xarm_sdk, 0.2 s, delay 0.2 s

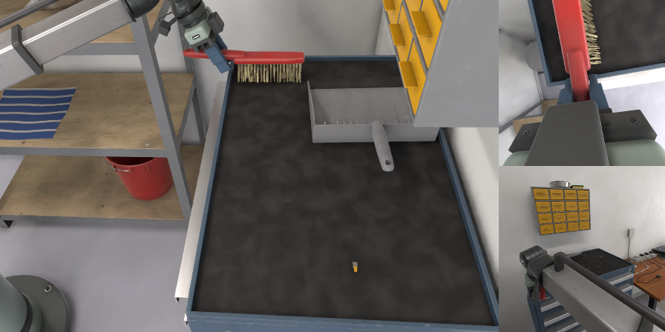R 402 853 39, 31 30 -90, 70 -71 0, 26. Camera 1136 344 644, -54 41 -74, 65 76 -6
arm.set_servo_cartesian([402.1, 853.1, 39.3, 179.7, -25.9, 44.6])
arm.set_gripper_position(236)

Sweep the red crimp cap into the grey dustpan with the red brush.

arm.set_servo_cartesian([411.3, 849.8, 55.8, 179.9, -25.3, 50.3])
arm.set_gripper_position(0)
